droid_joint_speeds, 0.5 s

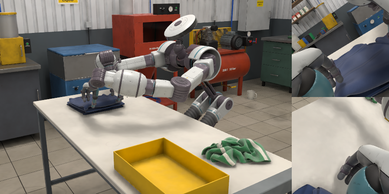R joints 117 20 -64 92 90 -93 -25, 726 70 91, 1 -27 -96, -8 96 -27, 56, tips 21 20 153, 30 96 155, 6 97 155. L joints 118 33 -68 67 119 -71 -57, 903 78 89, 1 -27 -96, -8 96 -27, 56, tips 22 -20 153, 30 -96 154, 6 -96 154. Torso joints 241. Base. Camera 1580 1805 658, -50 -81 -29, -85 53 -1

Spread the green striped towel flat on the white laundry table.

[0.02, -0.05, 0.08, -0.04, 0.08, 0.08, 0.01, 0.53, 0.000, 0.000, 0.000, 0.000, 0.000, 0.000, 0.000, 0.000, 0.000, 0.16, 0.02, -0.10, -0.03, -0.05, -0.14, 0.06, 0.53, 0.000, 0.000, 0.000, 0.000, 0.000, 0.000, 0.000, 0.000, 0.000, 0.001, 0.000, 0.000, 0.000]
